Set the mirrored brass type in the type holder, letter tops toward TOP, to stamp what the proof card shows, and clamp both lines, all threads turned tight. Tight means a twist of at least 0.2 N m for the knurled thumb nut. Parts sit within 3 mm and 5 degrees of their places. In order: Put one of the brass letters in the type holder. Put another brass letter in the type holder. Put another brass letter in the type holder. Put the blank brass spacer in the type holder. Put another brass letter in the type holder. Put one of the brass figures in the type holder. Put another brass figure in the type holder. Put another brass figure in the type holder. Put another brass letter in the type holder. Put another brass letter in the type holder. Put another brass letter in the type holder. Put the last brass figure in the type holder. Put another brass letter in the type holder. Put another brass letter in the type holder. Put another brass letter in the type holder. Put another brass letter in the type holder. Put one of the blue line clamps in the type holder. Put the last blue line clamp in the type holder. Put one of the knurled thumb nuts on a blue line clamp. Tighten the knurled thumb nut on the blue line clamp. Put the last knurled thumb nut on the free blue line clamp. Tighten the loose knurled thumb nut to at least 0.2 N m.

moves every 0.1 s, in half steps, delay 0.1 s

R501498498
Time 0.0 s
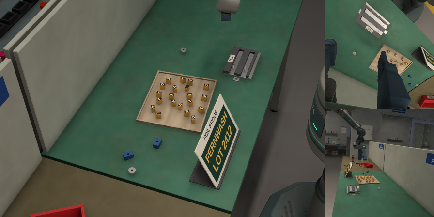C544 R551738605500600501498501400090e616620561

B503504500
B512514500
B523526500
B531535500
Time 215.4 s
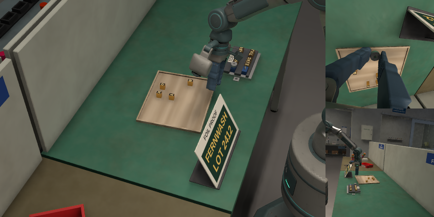C544 R542784571490597478460476411023e610667538

R593506593501438498500
R593510593501438498500
R591512591501440498500
R581514578501444498500
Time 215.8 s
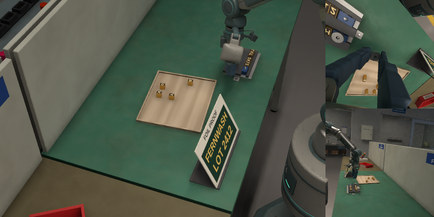C544 R561786590499597475501475403023e611669547

R567514565503450497500
R545516544503460497500
R528514528502472499500
R512508513502486499500
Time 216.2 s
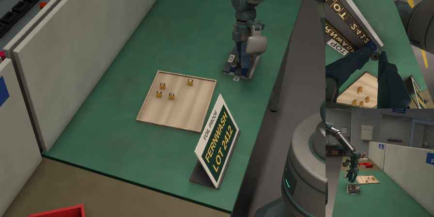C544 R573789602507597477532476408023e611672553

hold
hold
hold
hold
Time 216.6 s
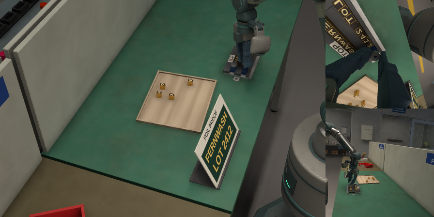C544 R574790603508597478535477409023e611672554

hold
R501498496
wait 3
R503500497
R503504497500498500500
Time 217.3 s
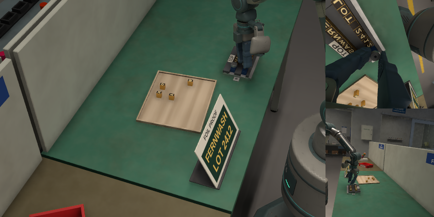C544 R574790603508597478535477409023e611672554

R501510498
R501512498
R501510498
R501508498
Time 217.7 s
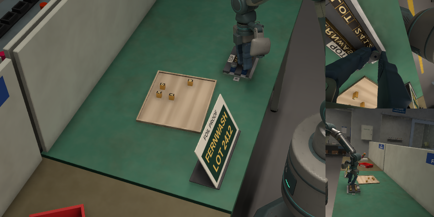C544 R574793602509597478536476410023e610673555

hold
hold
hold
R499500498500518500500
